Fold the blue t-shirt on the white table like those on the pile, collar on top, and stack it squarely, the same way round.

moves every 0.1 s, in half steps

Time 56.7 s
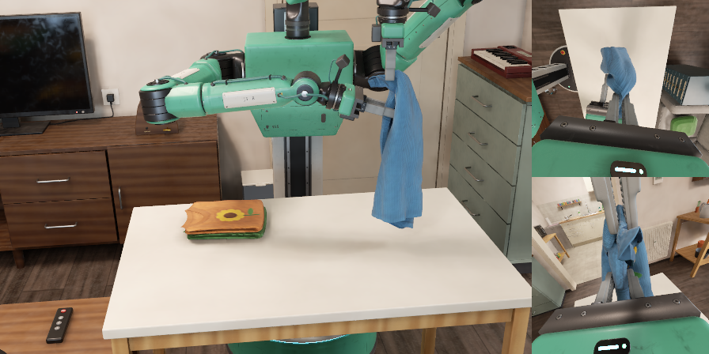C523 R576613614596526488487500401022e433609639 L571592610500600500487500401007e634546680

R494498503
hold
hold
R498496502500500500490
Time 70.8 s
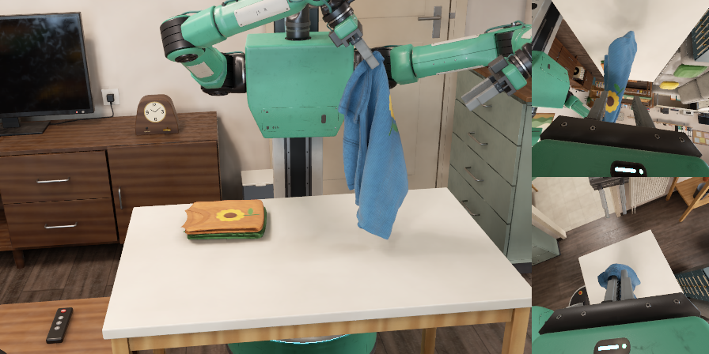C523 R563584612557582494488501401004e450570647 L615608605421561510487500401046e672591691

R491456497502500526500 L506538501503500518500e512556498
R492456499502500526500 L506538501503500518500e510554498
R492458499502500524500 L506534501503500518500e506540499
R492474501503500516500 L503520504e502522498
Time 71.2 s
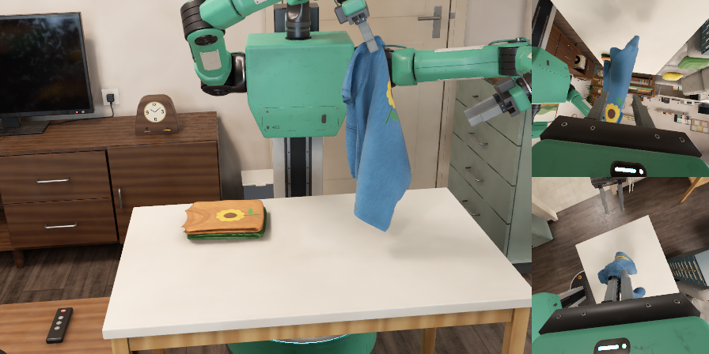C523 R562575611540592495488500401004e462560651 L617617604413549511487500401046e675601691

L498504502501500504500e499512494
Le497502496
R494498501 L496498503
hold
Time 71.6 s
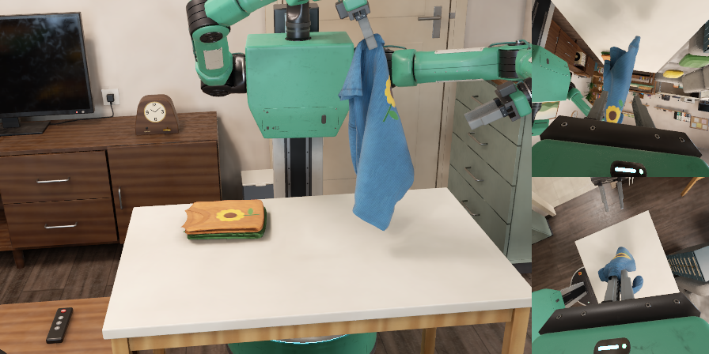C523 R561574611537593496488500401004e464560652 L617617604412547511487500401046e675602691

hold
hold
hold
hold
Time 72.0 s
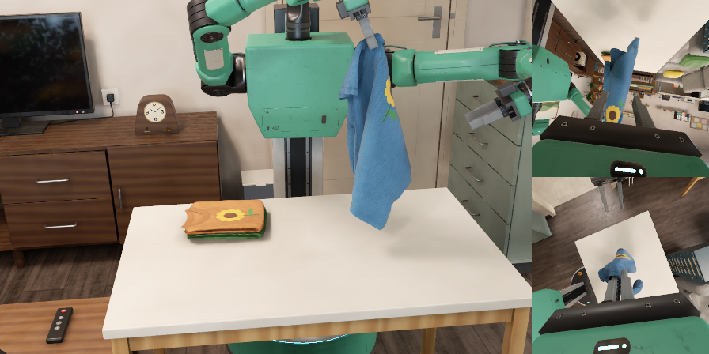C523 R562574611537593496488500401004e464560652 L617617604412547511487500401046e675602691

hold
hold
R496498503 L496498503
hold
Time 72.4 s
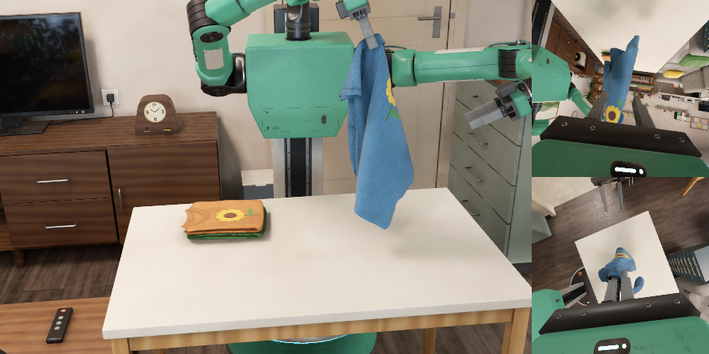C523 R562574611537593496488500401004e464560652 L617618604413547511487500401046e675602691

hold
L496496503
hold
hold
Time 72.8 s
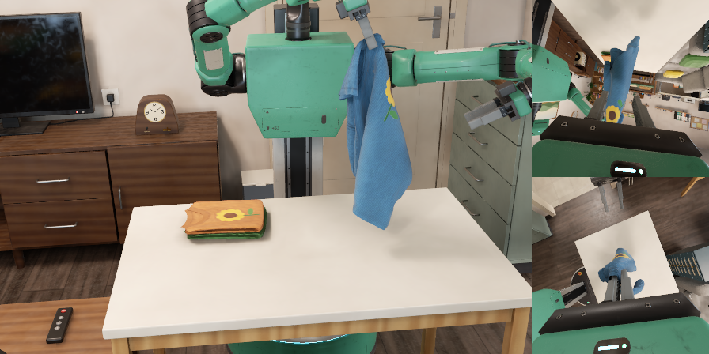C523 R561574611537593496488500401004e464560652 L617617604413547511487500401046e675602691

hold
hold
hold
hold
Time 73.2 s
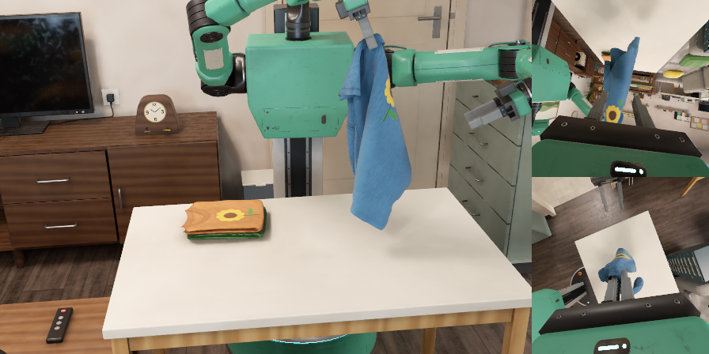C523 R561574611537593496488500401004e464560652 L617617604413547511487500401046e675602691

hold
hold
hold
hold
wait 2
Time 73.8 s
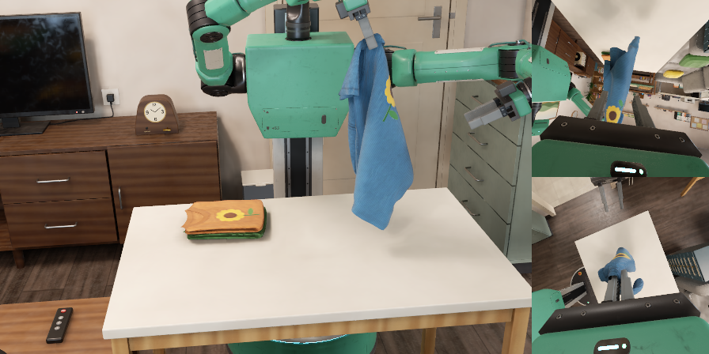C523 R562574611537593496488500401004e464560652 L617617604413547511487500401046e675602691

R496498503504512499500 L497500505500498500500
R494498503508524499500 Le502514502
R494500503510530500500 L497500507498496502500
R494500501510530500500e505492505 L495502507e505518503
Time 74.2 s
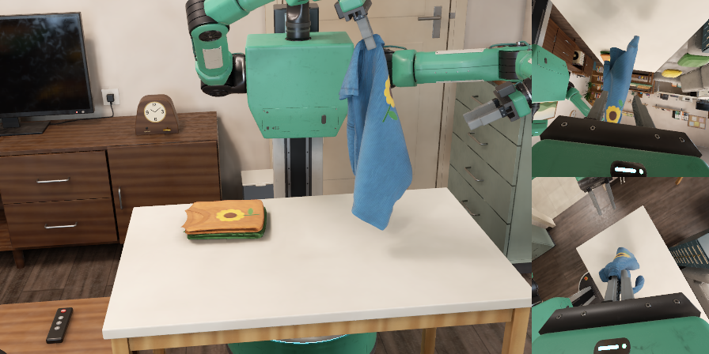C523 R561574611536593495471506405004e464559652 L617618605412546509490499401046e676604692

R496500501510528500500 L497500507500496502500
R494500501510528500500 L497502505
R494500501510530500500 L495500505501498504500
R494498501510530500500 L495500505501496504500
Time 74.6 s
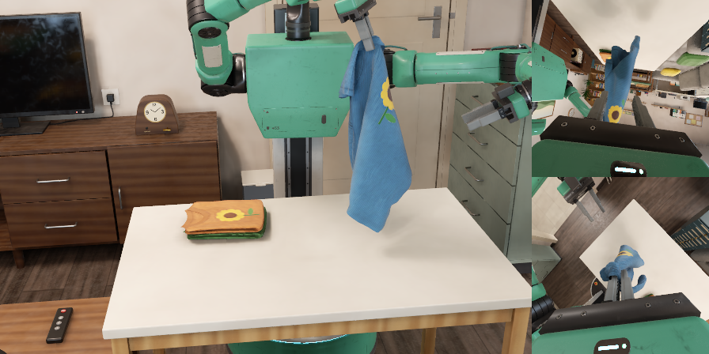C523 R560574611535594494451513414004e464557654 L616619605411544508491500400046e677606694

R494498501510528500500 L497500507
R496500503510528500500e507494505 L495502507498498502500
R494500503510528500500 L495502507498498502500
R494500501510528500500 L497500507500496502500
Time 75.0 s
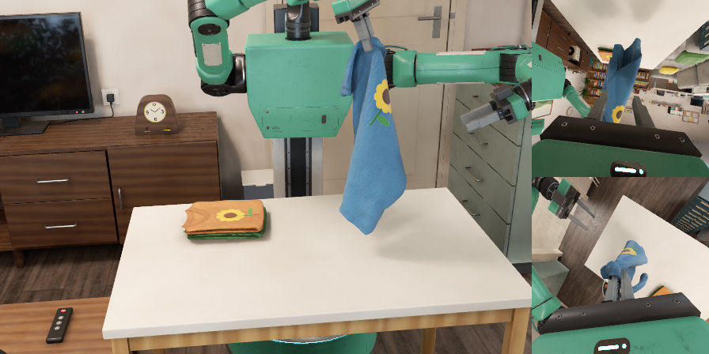C523 R560575610533594494436518426004e464556655 L616619606410543506493499400046e678607696

R494500501510530498500 L497500505500496502500
R496500503510530498500 L495502505500496502500
R494500501510528500500 L495500507
R494500501510528500500e511494504 L497500507500498502500
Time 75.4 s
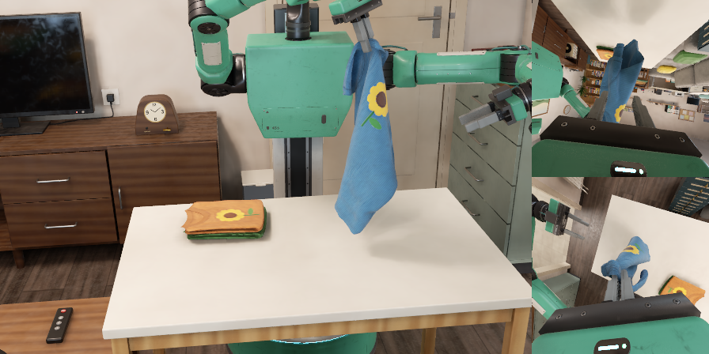C523 R559575610532595495420524446004e464555655 L615620607409542503496500400046e679607698

R494500503510528500500 L497500507500496502500
R496498503510528500500 L495500507500496502500
R496500501510528500500 L495500507498498502500
R494500501510530500500 L497502505499498504500
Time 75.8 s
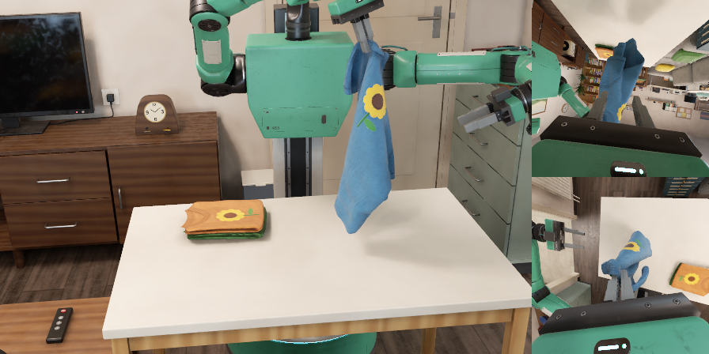C523 R559576610531595495411527464004e465554656 L615621608408540501498499400046e680608700

R494500501510530500500 L497502505501496504500
R494500503510528500500e509494505 L495500507
R494500503510528500500 L495500507500498502500
R494498503510528500500 L497500507500496502500
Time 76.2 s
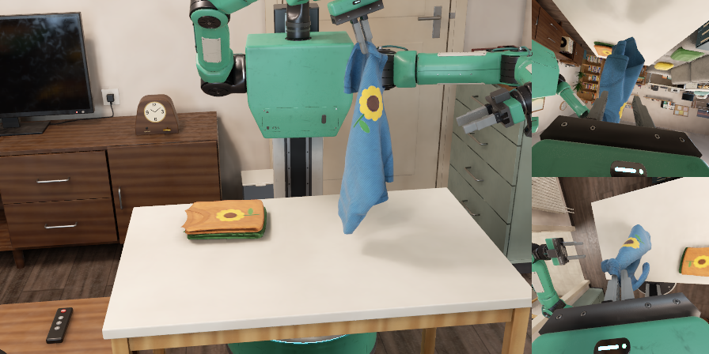C523 R558576609529596496405529489004e466552658 L614622609407538499501500400046e680609701

R496500501510530498500 L497502505500496502500
R496502501508530499500 L495500505498498502500
R494500501508528501500 L493500505498498502500
R494500501508528501500 L493500507500498502500
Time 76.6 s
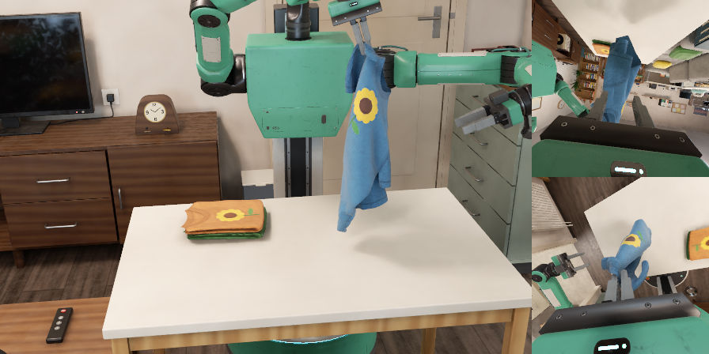C523 R558576609528596497405529512004e466552658 L614622609407536497503499400046e681610703

R496500503508530501500e507492507 L495500507501496504500
R494500501506530501500 L495500505
R494498503506530499500 L495500507498498502500
R494500501508530499500 L493502507498498502500
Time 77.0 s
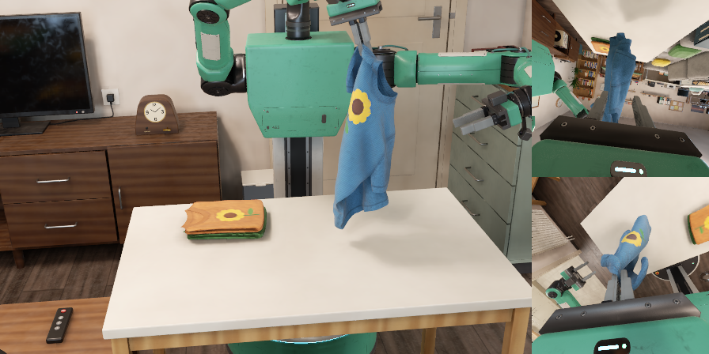C523 R557577609528596495411527535004e466550660 L613623610406534495505499400046e682610705

R494500501508530501500 L493502505501496504500
R496500501508528501500 L495500505
R496500501508528501500 L495500507498498502500
R494500501508530501500e511496506 L495500507498498502500
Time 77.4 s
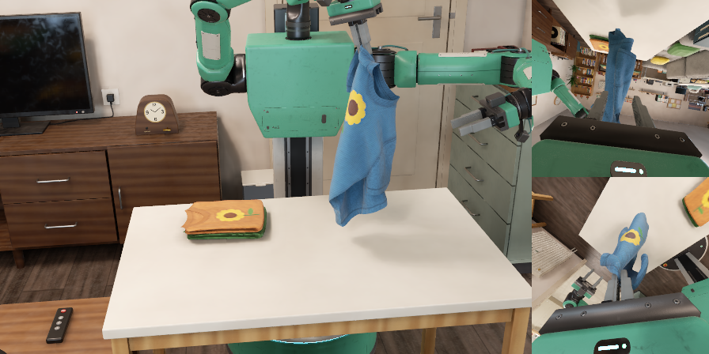C523 R557577608526596496419524553004e467549660 L612624611405532493507499400046e682611707

R494500503508530501500 L495500507501498504500
R494498503508530499500 L495500507501498504500
R494500501508530499500 L495500505498496502500
R494500499508530501500 L493500505498496502500
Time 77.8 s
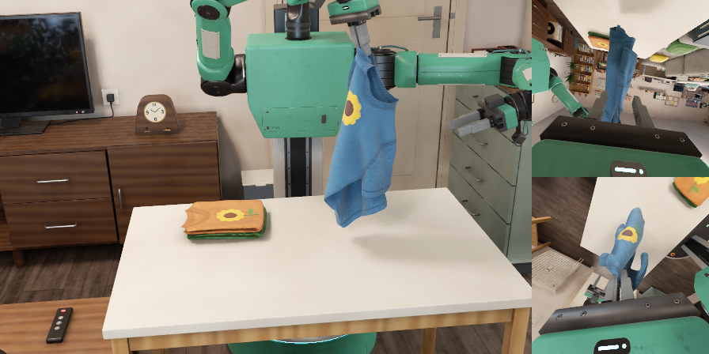C523 R556578608525597496435520574004e467548662 L611624612405529491510499400046e683612708

R494500501508528501500 L493500505
R496500503506528501500 L495502507501498504500
R494500501506530501500 L495502507501496504500
R494500503508530499500e505508493 L495500507
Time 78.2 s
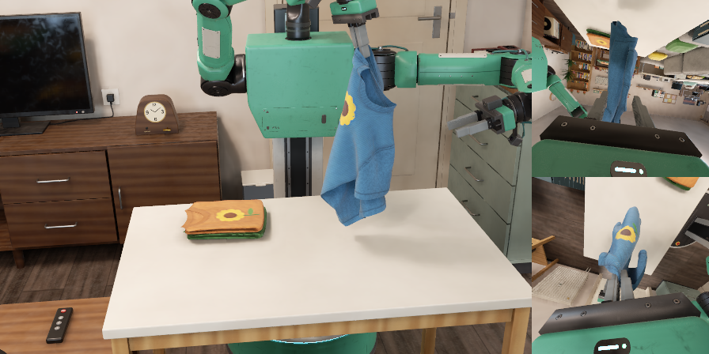C523 R556578608523597496453515587004e468547662 L611625613404527489512500401046e683613710

R494500503508530499500 L495498505498498502500e502512500
R494500501508530501500 L495500505499498504500e502514502
R496498501508530501500 L495502507501498504500e503510504
R496498503508526501500 L495500507500498502500e503508504
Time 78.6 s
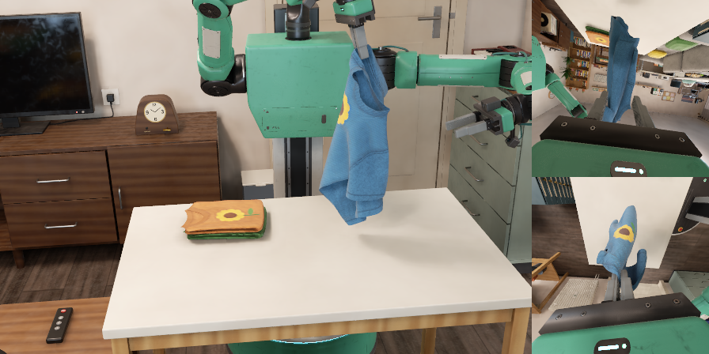C523 R555579607523597497474509596004e469547662 L610626613404525487513500401046e684615712

R496500503504516499500 Le502506500
hold
R496498503
hold
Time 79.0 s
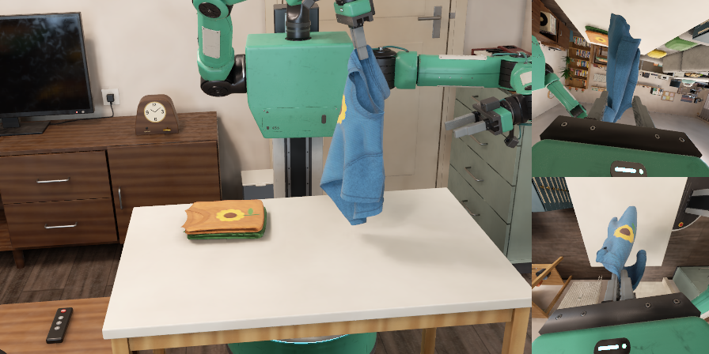C523 R555579607523597497478508597004e469547663 L610626613404525487513500401046e684615712

hold
hold
hold
hold
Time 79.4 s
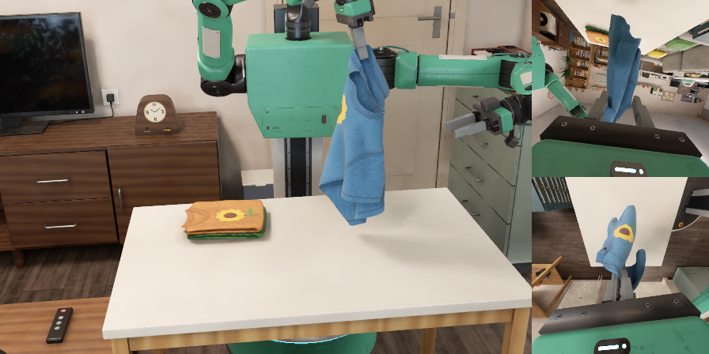C523 R555579607523597497478508597004e469547663 L610626613404525487513500401046e684615712

hold
hold
hold
hold
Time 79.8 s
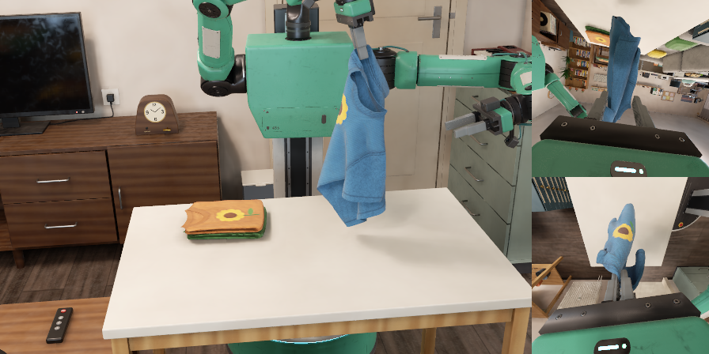C523 R555579607523597497478508597004e469547663 L610626613404525487513500401046e684615712

hold
hold
hold
hold
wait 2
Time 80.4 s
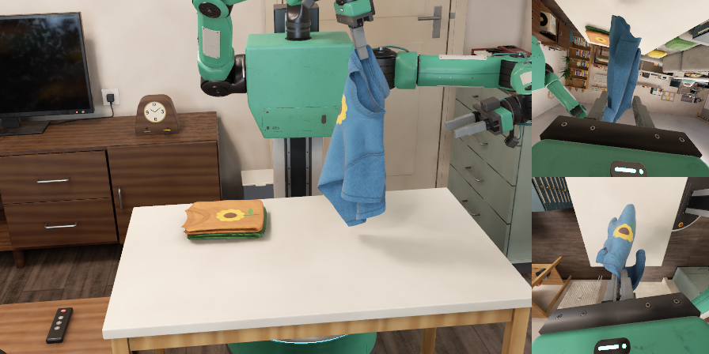C523 R555579607523597497478508597004e469547663 L610626613404525487513500401046e684615712

hold
hold
hold
hold
L477492485500502502500
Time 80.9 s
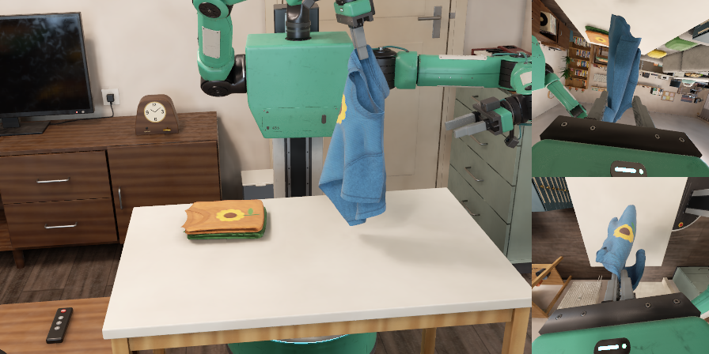C523 R555579607523597497478508597004e469547663 L610626613404525487513500401046e684615712

L456488469500506502500
L445488460500510500500
Re504504497 L447486460498510500500e474516429
Re504504497 L450484464498508502500e473528431
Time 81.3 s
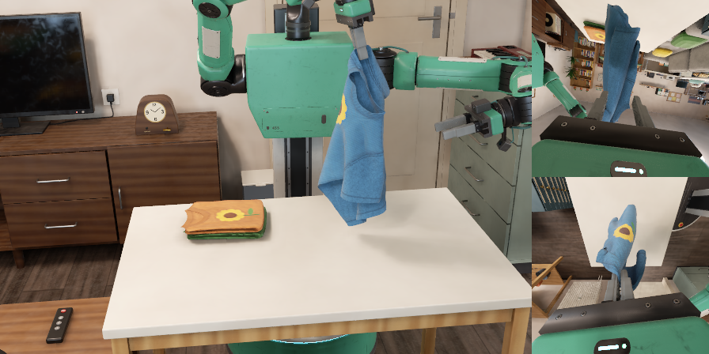C523 R555579607523597497478508597004e469547663 L600623605403524493507500400046e680616699

L452486463500508502500e469530434
L450484464500508500500e465530433
L452486465500508500500e463530437
L468492479e476522461
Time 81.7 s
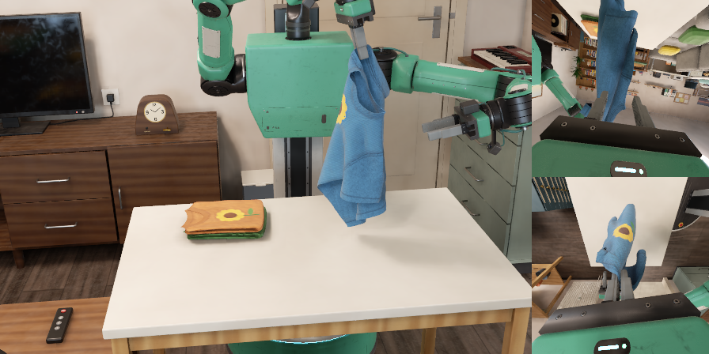C523 R555579607523597497478508597004e469547663 L590621597403523499501500400046e673623685

hold
hold
L501496504498500500500
hold
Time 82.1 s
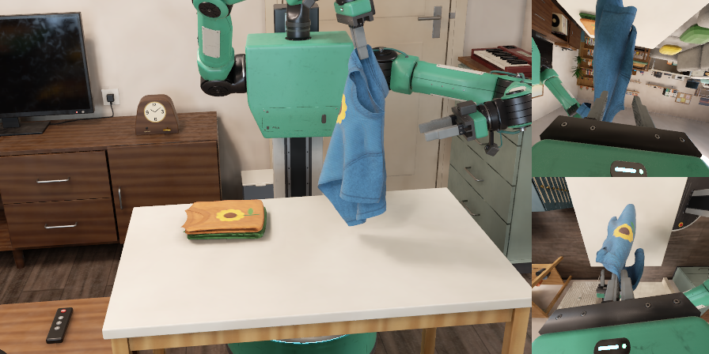C523 R555579607523597497478508597004e469547663 L589621596403522500500500400046e672624684

hold
L496498503
hold
hold
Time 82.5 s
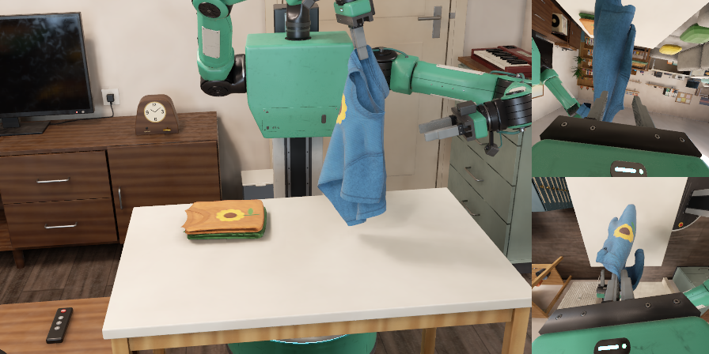C523 R555579607523597497478508597004e469547663 L588621596403522500500500400046e672624683

hold
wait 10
R496498503498490500500 L497500505
R496498503496480501500 L495500507e498512498
R498498502494476501500 L493502509e498514498
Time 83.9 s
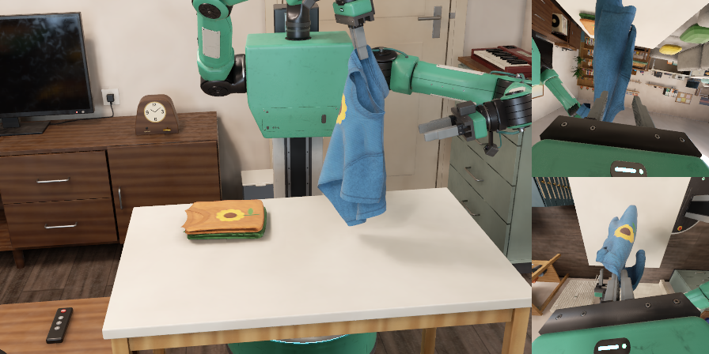C523 R555579607523597498471509595004e468547662 L588621596403522500500499400046e672625684

R498498502494476501500 L493502509e498514498
R496498503494474499500 L493500509e495516495
R497498505494474499500 L493502507e495518497
R496498503494476501500 L491502508e495514495
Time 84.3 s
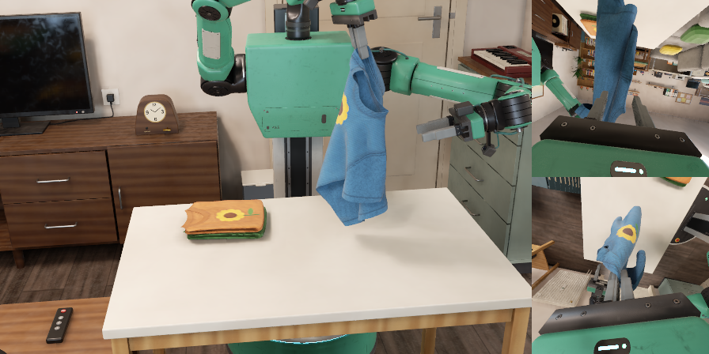C523 R555579607523597498454513588004e468548661 L587622597403522500500500400046e672628684

R496498503494476501500 L493502509e498512498
R498498502494474501500 L493500509e498510498
R497498505494474501500 L493502509e495514495
R497498505494476499500 L493502507e495516497
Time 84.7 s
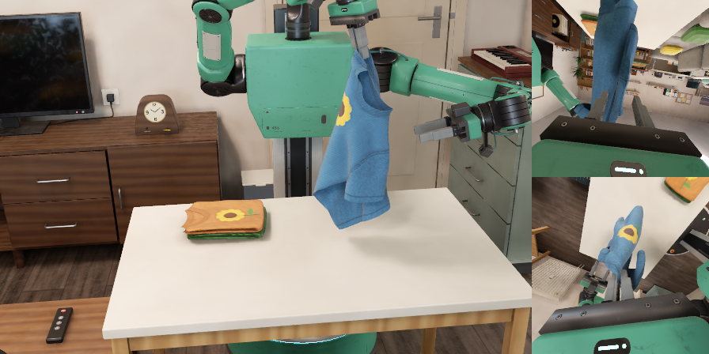C523 R555579607522597498438516577004e468549660 L586623599403522500500500400046e672630685

R496498503494476499500 L493502507500502500500e495514497
R496498501494476501500 L493502509
R498498502494476501500 L493502509
R499498504494476501500 L495500509
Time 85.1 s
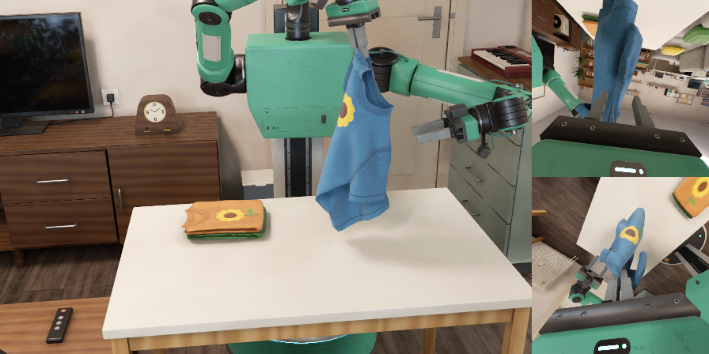C523 R555579607523597497426519565004e468551659 L585624600403522501499500400046e672632685

R496498503494474501500 L493500509
R496498503494474501500 L493502507
R496498503494478499500 L493502507
R498498502496486499500
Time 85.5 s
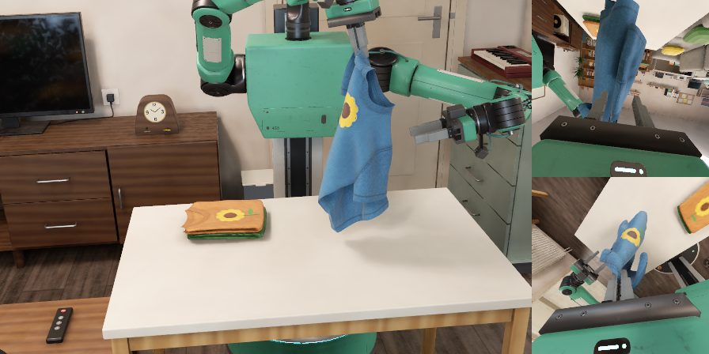C523 R555579607523597497414521547004e467552658 L584624601403522501499500400046e672632686

hold
L498498502
hold
hold
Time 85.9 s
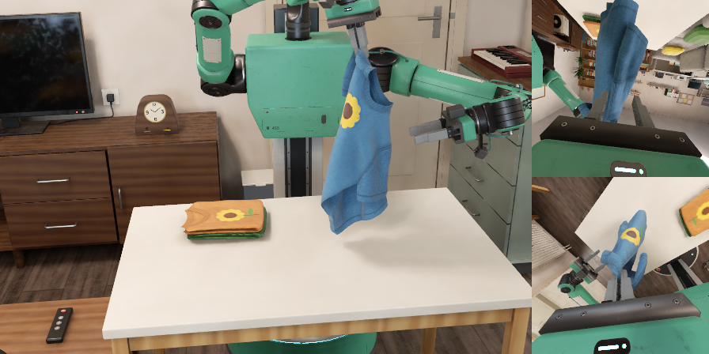C523 R555579607523597497413522545004e467552658 L584624601403522501499500400046e672632686

hold
hold
hold
hold
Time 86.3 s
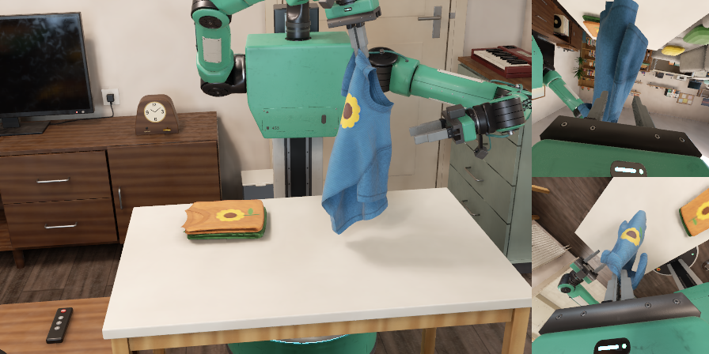C523 R555579607523597497414522545004e467552658 L584624601403522501499500400046e672632686

hold
hold
hold
hold
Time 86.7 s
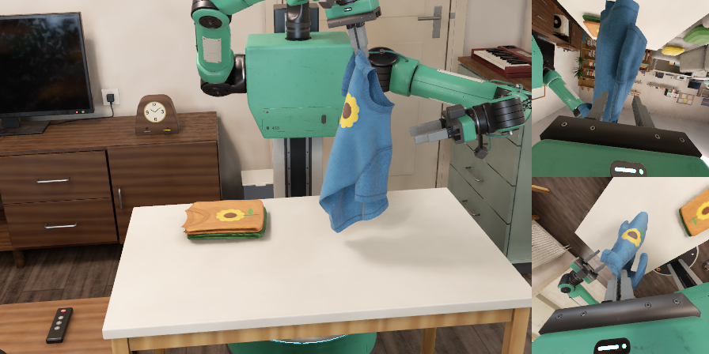C523 R555579607523597497414522545004e467552658 L584624601403522501499500400046e672632686

hold
hold
hold
hold
hold
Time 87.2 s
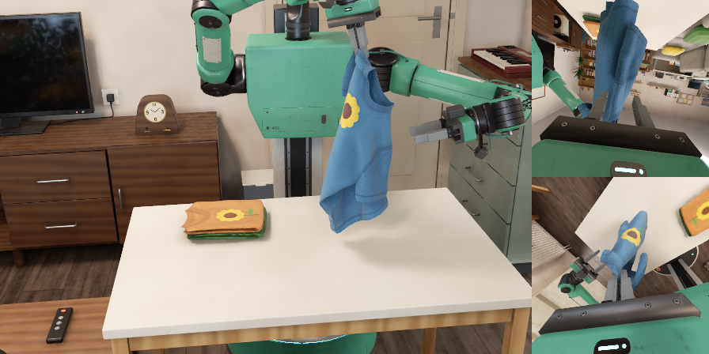C523 R555579607523597497414522545004e467552658 L584624601403522501499500400046e672632686

hold
hold
hold
L487500506502490498500
L477500508502480498497
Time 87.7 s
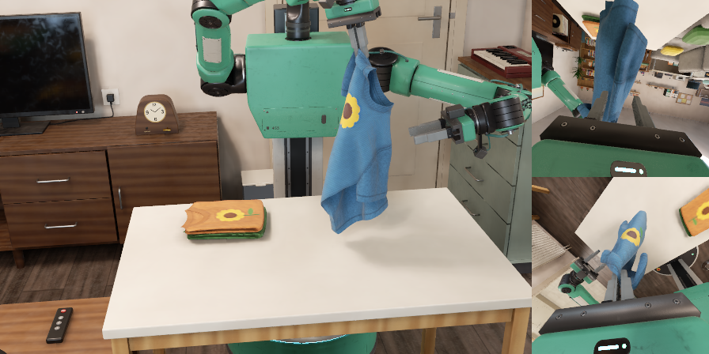C523 R555579607523597497414522545004e467552658 L584624601403522500500500400046e673632687

L473500510500476498500
R497496505 L475500510499476496500
L475500510501476496500
L477498508502478498500
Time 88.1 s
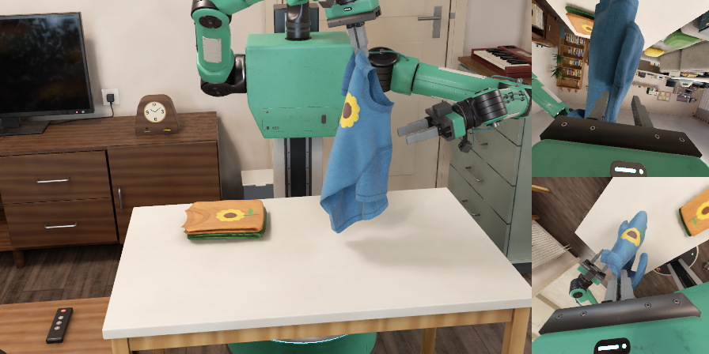C523 R555579607523597497414522545004e467552658 L578625603405525481520500402043e676630693

L485498507
L494498503500496500500
hold
L498498502
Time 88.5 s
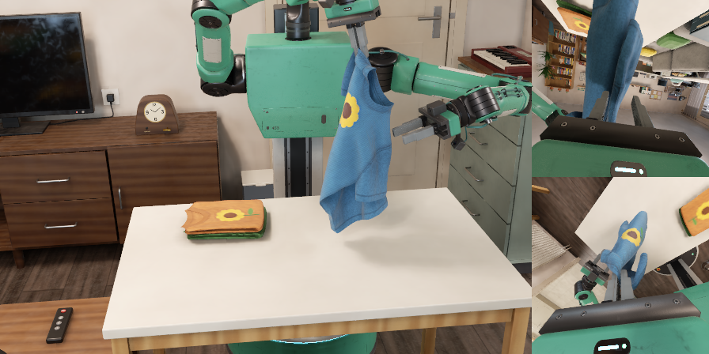C523 R555579607523597497414522545004e467552658 L577625603407526475526501403043e677629695

hold
hold
hold
L490500500
L479504497500500498497
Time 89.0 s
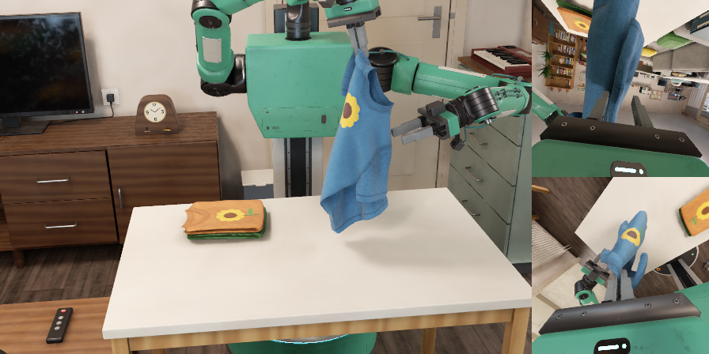C523 R555579607523597497414522545004e467552658 L575626603407526475526501403043e677629694

L475504496
L477502498
L477504498498500500500
L477504498
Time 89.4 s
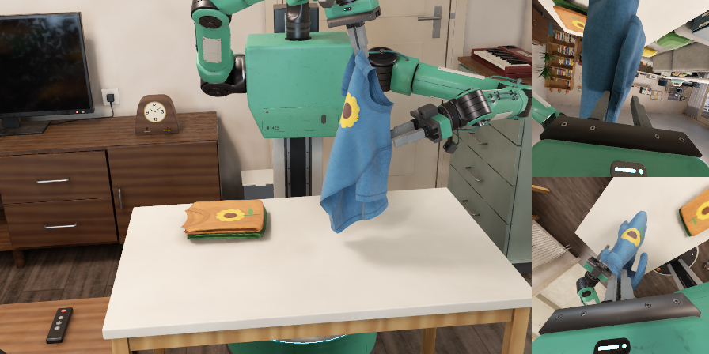C523 R555579607523597497414522545004e467552658 L571627602407526475526500403040e675630691

L477504498
L479502497
L486500498
hold
